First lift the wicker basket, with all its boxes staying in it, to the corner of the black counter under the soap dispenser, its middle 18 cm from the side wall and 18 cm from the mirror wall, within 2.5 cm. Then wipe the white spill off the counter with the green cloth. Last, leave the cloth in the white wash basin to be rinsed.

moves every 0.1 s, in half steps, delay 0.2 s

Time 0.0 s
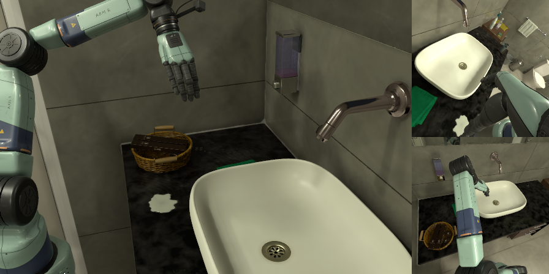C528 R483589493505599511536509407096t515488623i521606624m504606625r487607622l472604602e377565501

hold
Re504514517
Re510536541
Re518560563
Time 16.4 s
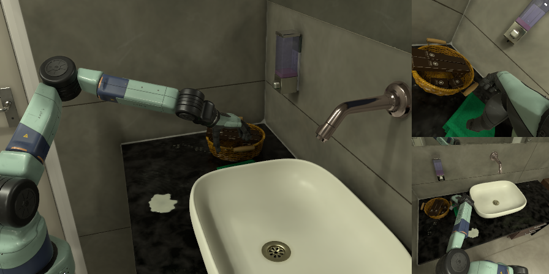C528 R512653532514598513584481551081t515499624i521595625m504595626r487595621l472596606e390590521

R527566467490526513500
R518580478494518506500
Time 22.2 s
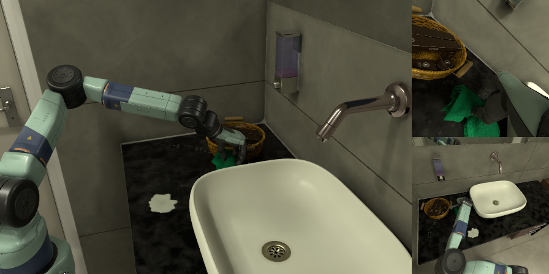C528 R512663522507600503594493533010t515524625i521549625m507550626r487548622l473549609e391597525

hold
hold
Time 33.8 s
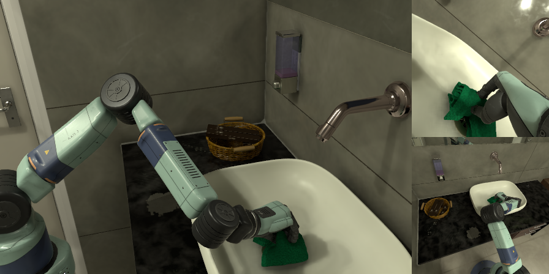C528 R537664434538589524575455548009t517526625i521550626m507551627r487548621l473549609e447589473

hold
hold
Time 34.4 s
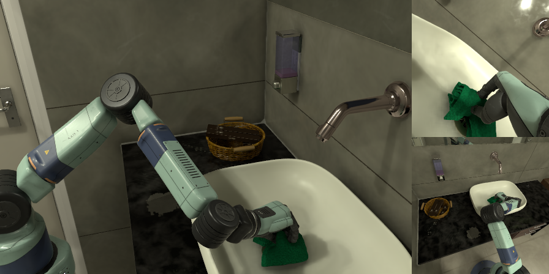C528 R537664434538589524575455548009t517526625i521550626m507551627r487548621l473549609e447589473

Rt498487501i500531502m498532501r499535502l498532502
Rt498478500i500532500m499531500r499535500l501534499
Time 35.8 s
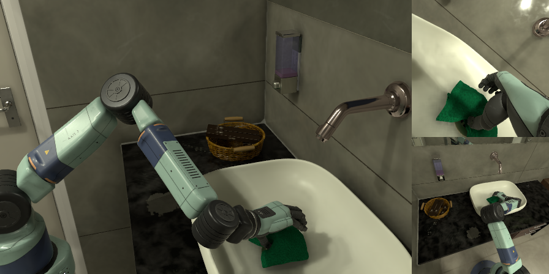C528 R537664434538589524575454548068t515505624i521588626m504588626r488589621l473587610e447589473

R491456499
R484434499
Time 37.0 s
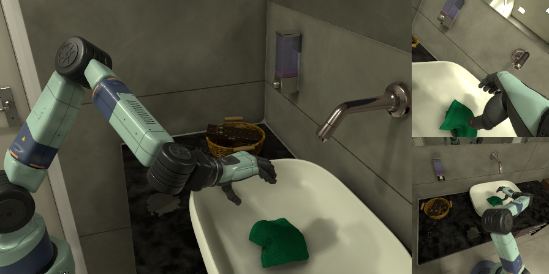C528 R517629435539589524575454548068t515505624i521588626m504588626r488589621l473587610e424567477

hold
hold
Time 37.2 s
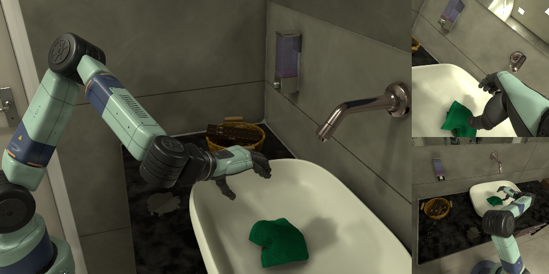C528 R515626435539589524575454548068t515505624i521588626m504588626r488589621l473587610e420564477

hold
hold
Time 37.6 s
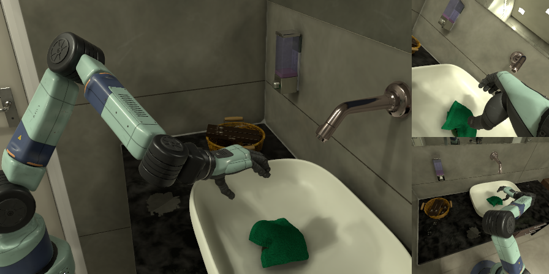C528 R515626435538589524575454548068t515505624i521588626m504588626r488589621l473587610e420564477

hold
hold
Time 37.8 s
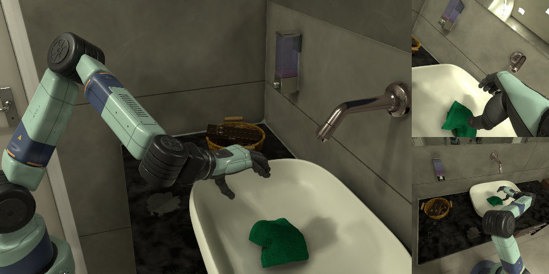C528 R515626435538589524575454548068t515505624i521588626m504588626r488589621l473587610e420564477

hold
hold
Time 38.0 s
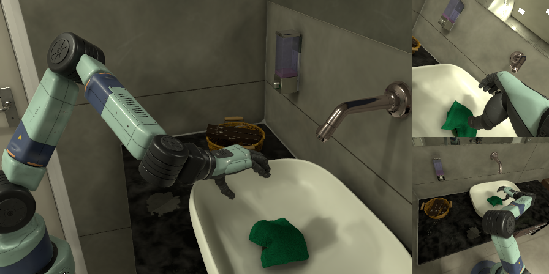C528 R515626435538589524575454548068t515505624i521588626m504588626r488589621l473587610e420564477

hold
hold
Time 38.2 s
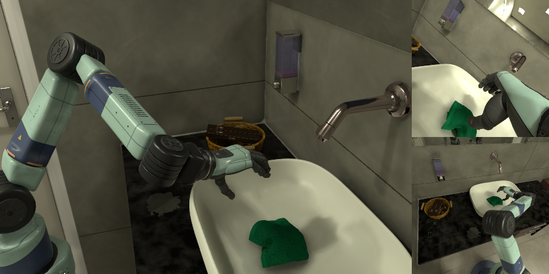C528 R515626435538589524575454548068t515505624i521588626m504588626r488589621l473587610e420564477

hold
hold
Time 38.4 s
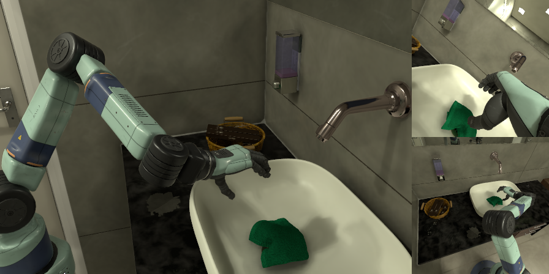C528 R515626435538589524575454548068t515505624i521588626m504588626r488589621l473587610e420564477

hold
hold
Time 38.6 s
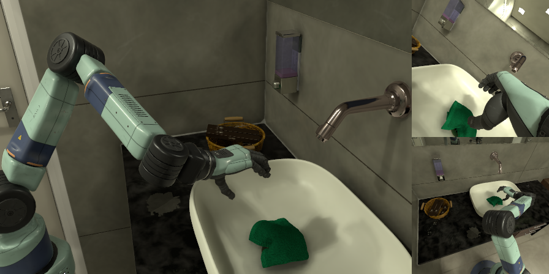C528 R515626435538589524575454548068t515505624i521588626m504588626r488589621l473587610e420564477

done
